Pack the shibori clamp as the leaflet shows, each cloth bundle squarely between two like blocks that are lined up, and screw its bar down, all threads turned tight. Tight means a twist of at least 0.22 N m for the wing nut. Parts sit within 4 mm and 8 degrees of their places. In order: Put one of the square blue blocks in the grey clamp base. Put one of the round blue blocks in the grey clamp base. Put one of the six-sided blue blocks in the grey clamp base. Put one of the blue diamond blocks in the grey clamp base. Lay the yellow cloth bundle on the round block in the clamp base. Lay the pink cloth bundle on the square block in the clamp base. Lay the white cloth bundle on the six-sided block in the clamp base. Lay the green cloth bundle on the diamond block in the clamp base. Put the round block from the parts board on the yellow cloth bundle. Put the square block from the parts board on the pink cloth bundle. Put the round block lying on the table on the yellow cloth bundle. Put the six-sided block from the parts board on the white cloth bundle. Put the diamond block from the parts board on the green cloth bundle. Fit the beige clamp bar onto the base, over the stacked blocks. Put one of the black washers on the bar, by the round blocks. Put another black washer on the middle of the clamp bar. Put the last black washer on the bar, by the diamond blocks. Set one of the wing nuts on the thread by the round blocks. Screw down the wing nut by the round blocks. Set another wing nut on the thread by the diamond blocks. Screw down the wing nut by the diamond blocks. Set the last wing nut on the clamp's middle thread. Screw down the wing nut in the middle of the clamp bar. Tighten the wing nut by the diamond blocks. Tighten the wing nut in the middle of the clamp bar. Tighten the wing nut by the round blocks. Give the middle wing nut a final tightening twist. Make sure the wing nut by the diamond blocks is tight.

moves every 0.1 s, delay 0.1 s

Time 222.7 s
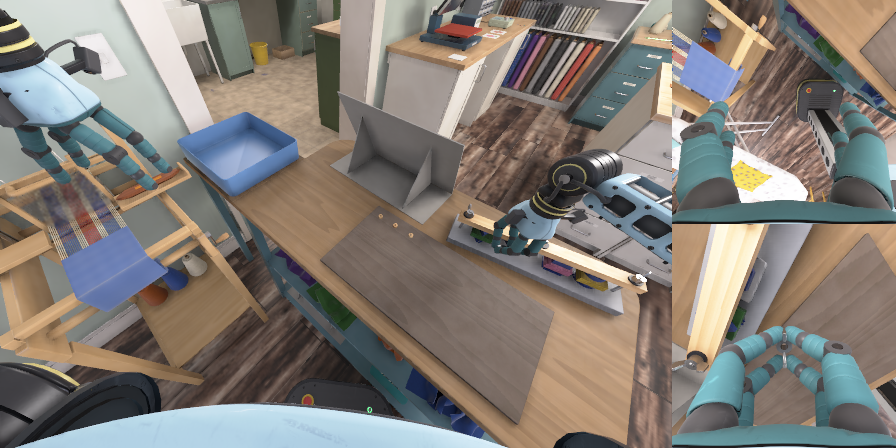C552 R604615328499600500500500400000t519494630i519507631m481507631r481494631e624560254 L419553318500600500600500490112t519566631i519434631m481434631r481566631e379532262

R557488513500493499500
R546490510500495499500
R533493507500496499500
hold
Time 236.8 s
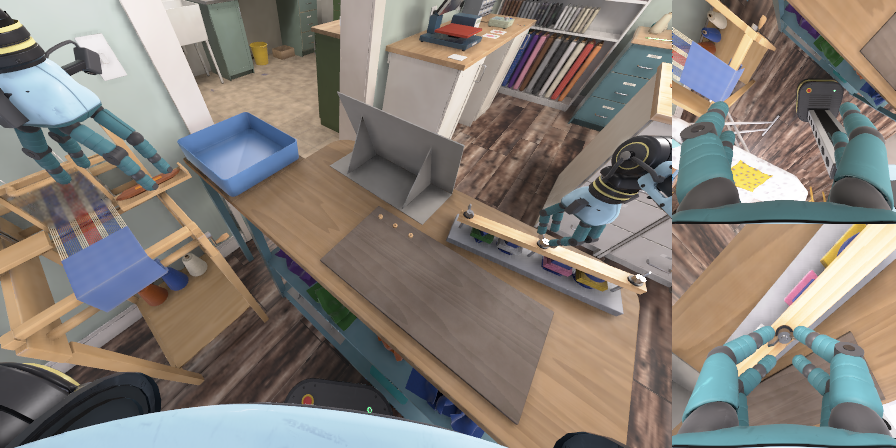C552 R632613334500600500521500402019t519483631i519518631m481517631r481483631e622560258 L419553318500600500600500490112t519566631i519434631m481434631r481566631e379532262

R500499499500427500500
R499499499500427500500
R499499499500427500500
R500499499500427500500
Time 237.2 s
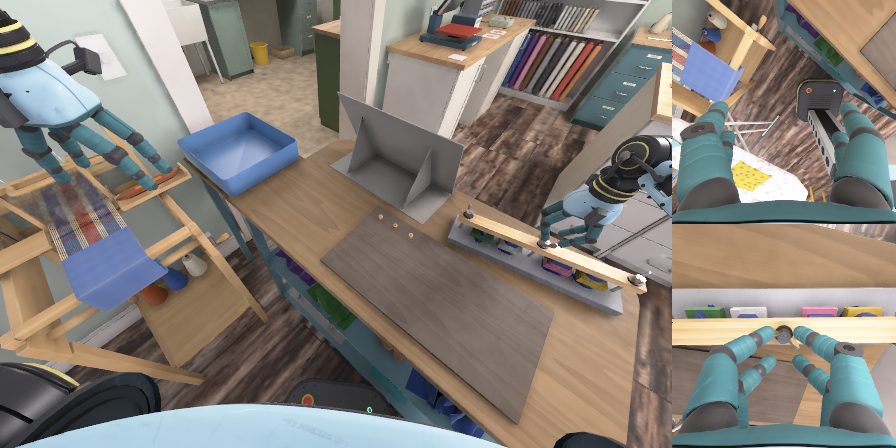C552 R632613334500600500585500447019t519483631i519518631m481517631r481483631e622560258 L419553318500600500600500490112t519566631i519434631m481434631r481566631e379532262

R500499499500427500500e500497500
R500501499500431500500
R500506499500450500500
R500512498500471500500
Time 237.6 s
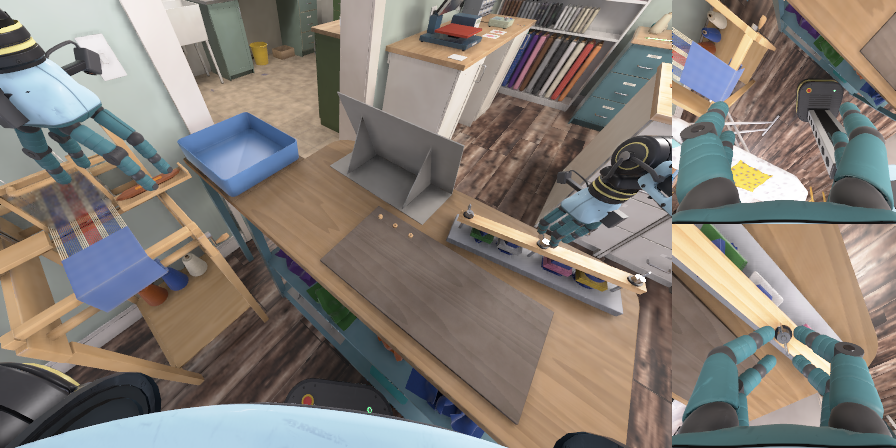C552 R632613334500600500595500532019t519483631i519518631m481517631r481483631e622559258 L419553318500600500600500490112t519566631i519434631m481434631r481566631e379532262

R500514498
R499513499t500505500i500495500m500495500r500506500
R499509499
R499505499t500505500i500495500m500495500r500506500
